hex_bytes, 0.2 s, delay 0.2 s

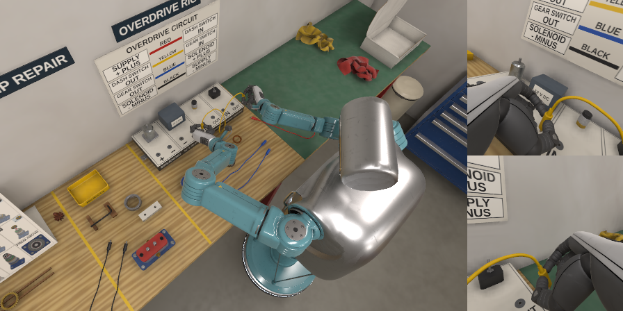R 121 1021 867, -62 70 36, 24 -26 93, 2, tips 17 34 106, 18 57 108, 6 45 63. L -60 1032 704, -3 45 89, 100 1 3, 1, tips 18 -35 107, 19 -57 108, 6 -45 63. Base. Camera 1141, 7 88 48, 100 -8 0

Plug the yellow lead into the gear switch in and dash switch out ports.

800800800800800800FFE80080080080080080080080080080080380780B7FC7FEFFF800800800800800800800800800800800800
